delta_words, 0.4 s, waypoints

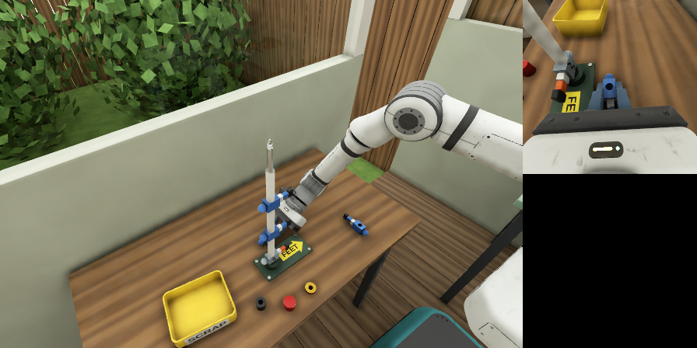R -3 732 500, -66 57 -49, -59 1 81, 20. Camera 751, -2 68 73, 100 3 0

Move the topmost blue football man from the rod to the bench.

R down 2 tipaway 0 open 16
